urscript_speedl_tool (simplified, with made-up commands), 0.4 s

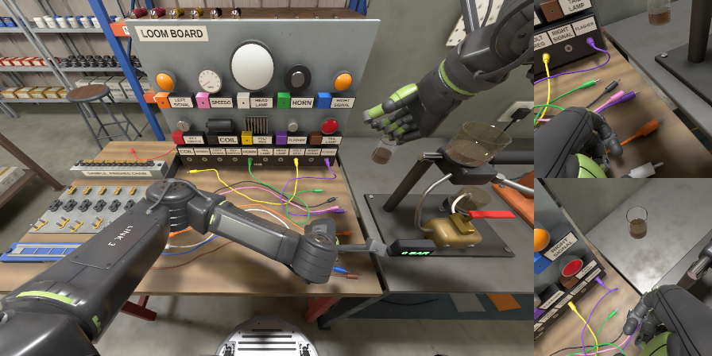R 194 213 335, -68 69 24, 71 55 44, 11, tips 18 28 106, 17 65 107, 6 44 74, -10 40 66, -21 39 60. L 179 513 225, 39 92 -3, -7 0 -100, 11, tips 18 -28 106, 18 -66 107, 6 -44 74, -10 -40 66, -22 -39 60. Base. Head 0 47. Camera 531, 0 73 68, 100 0 0

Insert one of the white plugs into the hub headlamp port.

right: speedl(in_tool([0.000, 0.000, 0.000, 0.00, 0.00, 0.00]), a=5)
right: rq_move(225)
right: set_thumb([0.000, 0.000, 0.000])
right: set_index([0.000, 0.000, 0.000])
right: set_middle([0.000, 0.000, 0.000])
right: set_ring([0.000, 0.000, 0.000])
right: set_little([0.000, 0.000, 0.000])
left: speedl(in_tool([0.017, 0.005, 0.018, 0.01, 0.00, -0.02]), a=5)
left: rq_move(225)
left: set_thumb([0.000, 0.000, 0.000])
left: set_index([0.000, 0.000, 0.000])
left: set_middle([0.000, 0.000, 0.000])
left: set_ring([0.000, 0.000, 0.000])
left: set_little([0.000, 0.000, 0.000])
set_base([0.000, 0.000, 0.000])
set_head([0.00, 0.00])
